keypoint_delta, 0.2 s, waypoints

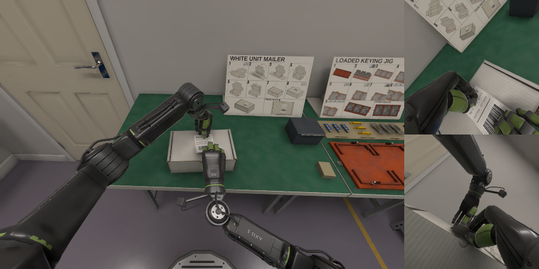R 17 482 371, -4 44 90, -1 -90 44, 0, tips 16 40 124, 21 51 125, 4 52 125, -12 51 121, -27 49 109. L 14 490 454, -1 97 -25, -36 -24 -90, 0, tips 14 -41 124, 21 -49 124, 4 -50 124, -12 -51 121, -27 -53 109. Base. Head 0 47. Camera 584, 0 73 68, 100 0 0

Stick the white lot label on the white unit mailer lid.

R500500500500500500500500500t501506498i499494498m500498499r499500500l500501500 L500503501499500500499500500t501495499i501498501m500499501r500500500l500500499 B500500500
